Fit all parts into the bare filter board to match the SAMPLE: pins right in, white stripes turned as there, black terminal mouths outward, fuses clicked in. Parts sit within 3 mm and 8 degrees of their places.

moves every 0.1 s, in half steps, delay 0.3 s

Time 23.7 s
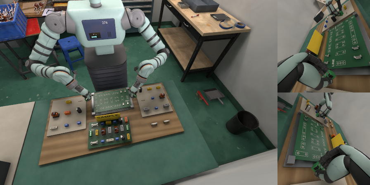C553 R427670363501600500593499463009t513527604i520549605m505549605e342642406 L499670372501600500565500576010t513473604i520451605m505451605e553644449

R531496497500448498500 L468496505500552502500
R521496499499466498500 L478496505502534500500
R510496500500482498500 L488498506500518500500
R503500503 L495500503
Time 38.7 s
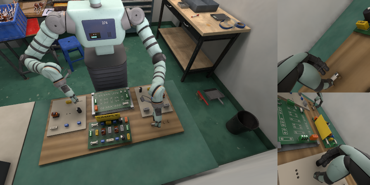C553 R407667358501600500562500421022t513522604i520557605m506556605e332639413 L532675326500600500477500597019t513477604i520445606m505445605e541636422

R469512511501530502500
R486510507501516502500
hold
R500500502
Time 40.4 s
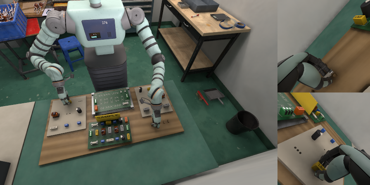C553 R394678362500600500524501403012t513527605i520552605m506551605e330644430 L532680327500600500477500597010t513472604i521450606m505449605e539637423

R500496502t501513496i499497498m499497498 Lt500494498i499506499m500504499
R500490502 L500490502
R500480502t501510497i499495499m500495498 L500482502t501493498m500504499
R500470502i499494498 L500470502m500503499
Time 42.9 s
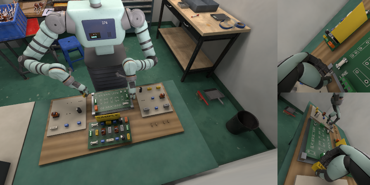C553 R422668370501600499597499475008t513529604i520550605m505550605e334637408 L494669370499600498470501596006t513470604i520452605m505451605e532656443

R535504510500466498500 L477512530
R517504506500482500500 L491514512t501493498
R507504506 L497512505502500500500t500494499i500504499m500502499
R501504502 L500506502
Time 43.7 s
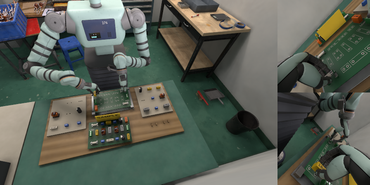C553 R435670374502600499597498523008t513529604i520550605m505550605e347638395 L481673384499600500468500595007t512471604i520452605m505451605e521664453

hold
R501500502 L501500502500498502500
R501504502498502500500 L501504502499498504500
R500506502 L501506502
R500506502 L501506502
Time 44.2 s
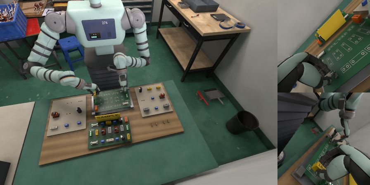C553 R435671374503600499597498523008t513529604i520550605m505550605e347638396 L481673384499600500468500595007t512471604i520452605m505451605e521664453

R501504502 L501504502
R501504502 L500502502t501495498i499503499
R500504502 L500502502t500498500i500501500m500501500
R500502502 Lt500501500i500499500m500499500
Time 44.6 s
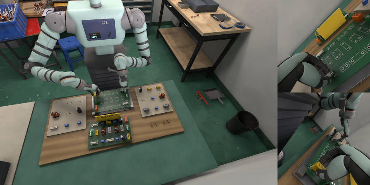C553 R435673374503600498598498522008t513529604i520550605m505550605e347639397 L481674384497600499467500594007t512471605i520452605m505451605e522663454

R501500502 L501498502t500501500i500498500m500498500
Lt500502500i500498500m500497500
L500496502t500502500i500497500m500497500
L500492502t500502500m500497500
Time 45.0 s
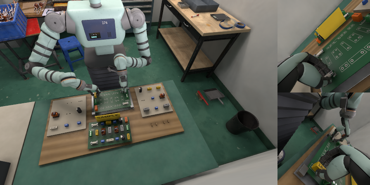C553 R435674374503600498597498522008t513529604i520550605m505550605e347640397 L481675384497600499467500595008t512472605i520452605m505450605e522663454

L501488502i500497500m500499500
L501486502t501496500i500503500m500502501
L500484502500510498500t501494500i500505500m500504501e511494488
L500484502501520494500t501494500
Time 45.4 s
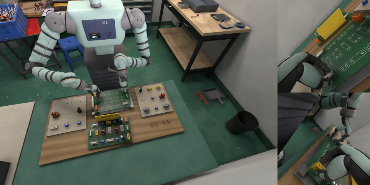C553 R435674374503600498597498522008t513529604i520550605m505550605e347640397 L481674384497600499467500595014t512474605i520449605m505447605e522663454

L501490502501516496500t501494500i500506500m500505500
Lt500495500i500506500m500506500
L500502502t500495500m500506500
L499506504m500506500
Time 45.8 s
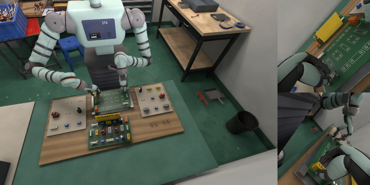C553 R435674374503600498597498522008t513529604i520550605m505550605e347640397 L481671384500600500476500597005t513469605i520453606m505450606e524662452

Rt502509497m500494497 L501508504t500495499i499504499m500502499
L501510502t501492497i498506498m500504498
L500510502t501492497
L499510504
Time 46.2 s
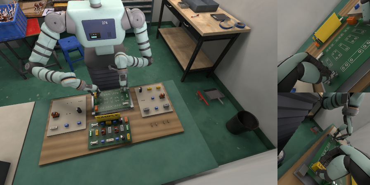C553 R435674374503600498597498522008t513529604i520550605m505550605e347640397 L481672384500600500477500597000t513465605i521457606m505455606e525662452

L499508504
hold
L499502504
L501500504
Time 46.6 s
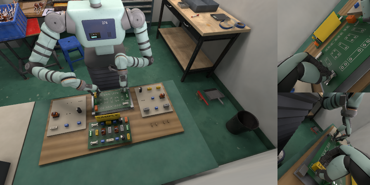C553 R435674374503600498597498522009t513528604i520550605m506549605e347640397 L481674384500600500477500597000t512463604i520458605m506455606e526662452

L501498504
hold
hold
hold
hold
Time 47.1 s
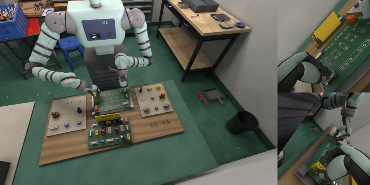C553 R435674374503600498597498522009t513528604i520550605m506549605e347640397 L481674384499600500477500597000t512463604i520458605m506455606e526662452

R500500502 L507486506t501496498i499502499m499503498
R500502502t501508498i499496499m499496499 L521470507t501503500i500496501m500497499
R501502502t500503500i500499500m500499500 L549458511t501512501i501488501m500490500e519494508
Rt500499500i500501500m500501500 L576454516t501514500i502485501m500488500e541488520
Rt500499500i500501500 L602468522i500487500e567478540
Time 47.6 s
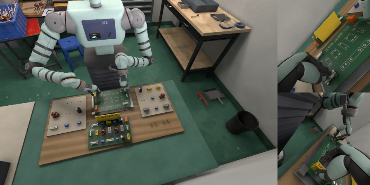C553 R435674374503600498597498522009t513528604i520550605m506549605e347640397 L481673385499600500477500597000t512463604i520459605m506456606e526662453

R500494502t500498500i500502500m500502500 L615486525i499493499e591464560
R500484502t500498500i500502500m500502500 L621500526i499497499
R500472500500502500500t500497500i500503500m500503500e499494494 L621508526
R496464491500510500500i500503500m500503500 L619514526
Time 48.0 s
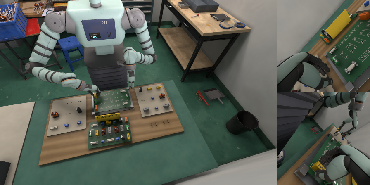C553 R435675374503600498597498522011t513527605i520551605m506551605e347640398 L497664388499600500477500597017t513475605i521446606m505445605e535659458

R490464479500522500500 L617518525
R485476460500538500500 L606520522
R480490444502552500500 L586518518499498498500
R476496437502562500500 L557514511
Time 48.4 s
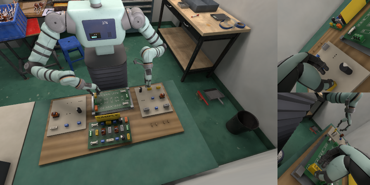C553 R435670373503600498598498519017t513524605i520554605m506554605e347638396 L524666393499600500477499597022t513478604i520444605m505443605e553647477

R475498433500566502500m499501500e498508510 L527510506
R475498431500566502500e507512506 L509504504
R475498431500566500500
R475502431500568500500
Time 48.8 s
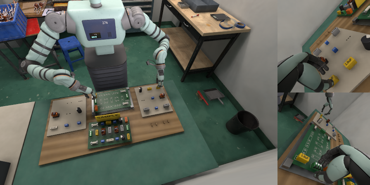C553 R431667361501600499598498481019t513523605i520555605m506555605e344636397 L544671397499600500477500597022t513478604i520443605m505443605e558639490

R475506431500568500500
R475510431498568501500
R477514433498566501500
R479516442500558500500
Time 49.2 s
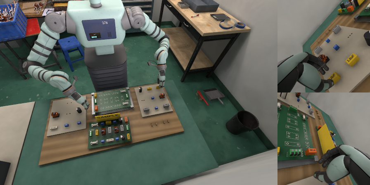C553 R426667345501600500576500436019t513523605i520555605m505556605e346638397 L545672397500600500477500597022t513478604i520443605m505443605e558639491

R482516453500546500500t500499500i500501500
R488512471498530501500
R495506487498516501500
R497502497
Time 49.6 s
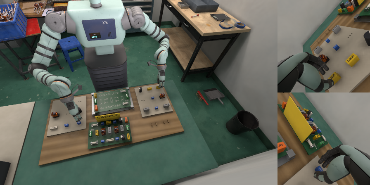C553 R421671330501600501537500407019t513523605i520555605m505556605e353641395 L545672397500600500476500597022t513478604i520443605m505443605e558639491

hold
hold
hold
R500508502 L498506501
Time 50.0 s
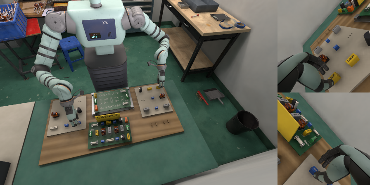C553 R419673326500600500523500403020t513523605i520556605m505556605e356643394 L545672397500600500477500597022t513478604i520443605m505443605e558639491

R501516502 L498516501500502500500
R501518502 L497520503
R501518502t500503500i500497500m500497500 L499518504t500498500i500502500m500503500
R500512502t500505500i500495500m500495500 L500514502t500495500i500504500m500505500
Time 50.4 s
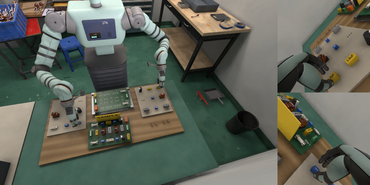C553 R419674326500600500523500403021t513523605i520556605m505556605e356643394 L545673397500600500477500597022t513478604i520443605m505443605e557640491

R498506500t500505500i500494500 L498508500i500504500
R498502500t500505500i500494500m500495500 L498502501t500496500i500505500m500505500
R500500502t500505500i500494500m500495500 Lt500496500i500505500m500505500
Rt499500500m500495500 Li500505500m500505500
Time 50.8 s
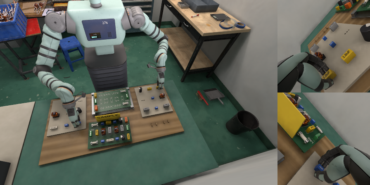C553 R420678326500600500523500403014t513526605i520553606m505552605e357644395 L545677397500600500477500597016t513475604i520446605m505447605e556641492

Rt500503499i499498499m500499499 Lt500501500m500500499
Rt501508497i499497498m500498498 Lt500496499i499501499m500502499
R498496501t501513496i499496498m500497498 L500496502t500491497i499502498m500503498
R498490501i499495498m500496498 L500490502t501488496i499503498m500505498
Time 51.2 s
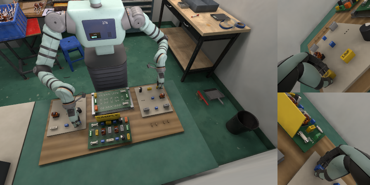C553 R420678326500600500523500403009t513526605i521548606m505549606e357644395 L545677397500600500477500597010t513473605i520450606m505451606e556641492

R500480502m500495498 L500480502i499504499
R500470502i498494498 L498470501i499505499e508494494
R498466501 L498466501m499505498e508492492
R498476501i499494498 L500476502e508492494
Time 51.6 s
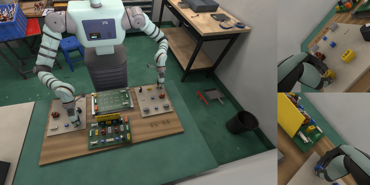C553 R420677326500600500523500403008t513529604i520549605m505549605e357644395 L545676397500600500477500597009t513472604i520450605m506451605e556641492

R500490502 Le503496497
hold
hold
L492484498500504500500
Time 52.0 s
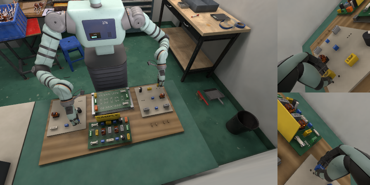C553 R420672326500600500523500403008t513529604i520549605m505549605e356643394 L545671397500600500477500597009t513472604i520450605m505451605e558639491

L483470494500512500500
L464462488500526500500
L441462480500542500500
L422474472500556502500e515494446
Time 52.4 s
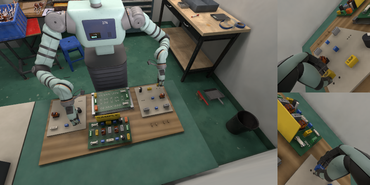C553 R420672326500600500523500403008t513529604i520549605m506549605e357643394 L544669397500600500480500598009t513471604i520450605m505451605e558639490

L410488465500564502500e505508433
L404494463498568501500e499510424
L402496463497570503500e495510417
R498496501 L404496463499570504500e486512409
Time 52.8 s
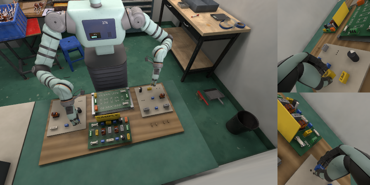C553 R420672326500600500523500403008t513529604i520549605m506549605e357643394 L530663391500600500515500599009t513471604i520450605m505451605e562636482

L404496463500570502500e477512402
L402498463500570502500t500491498e468508398
L401498465499570504500e458506396
L405498466499566504500e451504400
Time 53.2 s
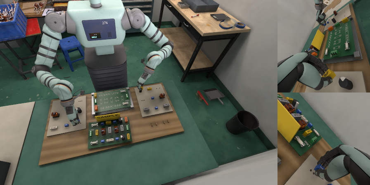C553 R420672326500600500523500403008t513529604i520549605m506549605e357643394 L509663383499600500563501578009t513471604i520450605m505451605e561638463

L413500468500560502500e447502408
L434510476500548502500
L456520486500532502500
Rt502511496 L479522495498516501500
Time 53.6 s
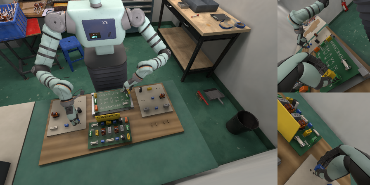C553 R420672326500600500523500403008t513529604i520549605m506549605e357643394 L488664374498600501593502537009t513472604i519450605m505451605e553639441

L494518501
L500512502
L500506502
L500502502
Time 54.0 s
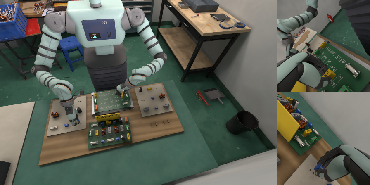C553 R420672326500600500523500403007t513529604i520549605m506549605e356643394 L480668371497600501599503517009t513472604i519450605m505451605e545640431

L500502502
hold
hold
hold
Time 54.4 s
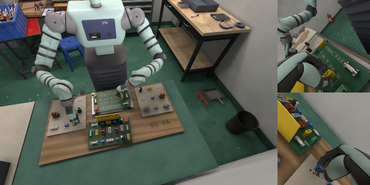C553 R420672326500600500523500403007t513529604i520549605m506549605e356643394 L480670371497600501599503517009t513472604i519450605m505451605e544642431

L501500502500498500500
L501504502498494500500
L500506502
L500506502
L500504502
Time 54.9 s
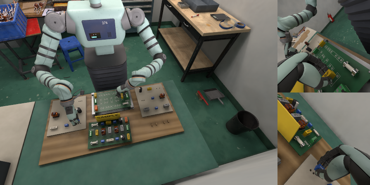C553 R420672326500600500523500403007t513529604i520549605m506549605e356643394 L480671371497600500598503518009t513472604i519450605m505451605e544642432

L500504502
L500504502
L501504502
hold
